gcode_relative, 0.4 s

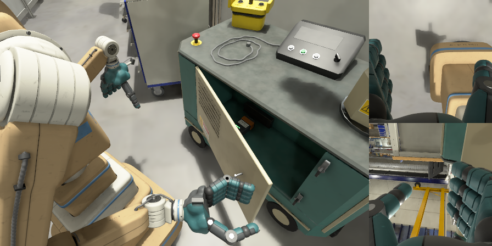R 237 -512 653, 61 -80 0, 80 61 0, 69, tips 0 -49 180, 43 46 183, 14 46 183, -14 46 183, -43 46 183. L 399 242 582, -4 0 -100, 0 -100 0, 156, tips 0 97 180, 43 -93 183, 14 -93 183, -14 -93 183, -43 -93 183. Camera -22 -551 1303, 48 45 -75, 62 -78 -7

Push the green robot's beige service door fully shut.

T1 G91 G1 X-0.5 Y0.1 Z-34.8 A0.0 B0.0 C0.0 S69.2
T2 G91 G1 X-5.8 Y-0.2 Z-44.5 A-0.1 B1.3 C0.0 S156.4
